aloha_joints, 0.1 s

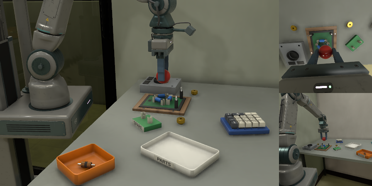R joints -4 15 -22 108 7 58 -10, 493 -114 111, 1 0 -100, -19 -98 0, 46. Torso joints 335. Camera 511 -1092 396, -9 94 -33, 100 9 -3
[-0.073, 0.259, -0.388, 1.880, 0.114, 1.016, -0.167, 0.41, 0.335]

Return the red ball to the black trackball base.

[-0.109, 0.284, -0.391, 1.943, 0.133, 0.930, -0.134, 0.39, 0.335]
